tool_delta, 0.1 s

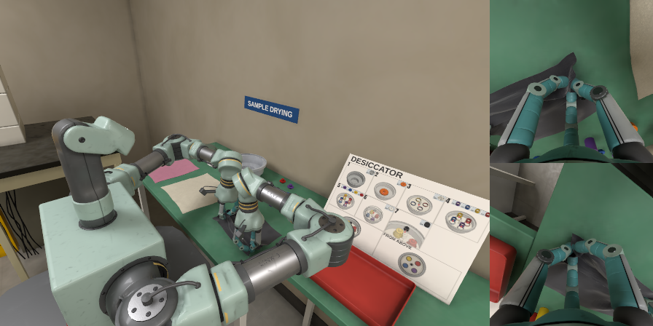R 38 598 589, 9 99 -11, -65 14 75, 4, tips 0 -1 147, 11 8 142, -11 9 148. L -61 595 761, -9 99 11, -65 -14 75, 4, tips 0 4 148, 11 -7 148, -11 -6 147. Base. Camera 616, 1 44 90, 100 -3 0

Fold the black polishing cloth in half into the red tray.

R502498501500500500499t500490500i509504503m500497497 L504502502500500500496t500507498i501500497m499499497 B500500500
